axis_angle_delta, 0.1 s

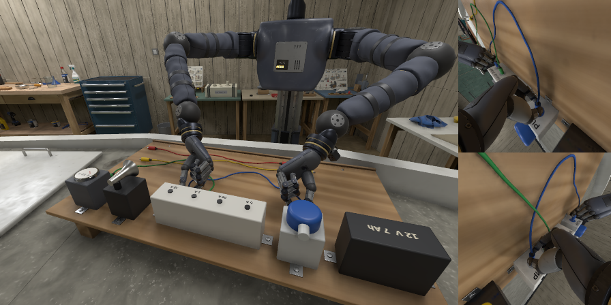R 716 -165 41, 85 -13 -51, -11 90 -42, 0, tips 16 37 124, 17 61 125, 7 45 63, -10 43 56, -22 42 51. L 702 116 43, 84 22 -50, 2 91 42, 4, tips 17 -32 124, 16 -57 126, 7 -45 63, -10 -43 56, -22 -42 51. Camera 1083 104 374, -82 -33 -46, -36 93 -2

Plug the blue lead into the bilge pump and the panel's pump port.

right position: 0.6 0.1 0.3; rotation: 0.06 -0.99 -0.13 0.1; gripper: 0.0; thumb: 0.3 2.7 -1.3; index: 0.3 -2.7 -1.3; middle: 0.0 0.0 0.0; ring: 0.0 0.0 0.0; little: 0.0 0.0 0.0
left position: 0.6 0.2 0.0; gripper: 0.0; thumb: 0.0 -1.5 -0.4; index: 0.3 1.5 -0.6; middle: 0.0 0.0 0.0; ring: 0.0 0.0 0.0; little: 0.1 0.0 0.1
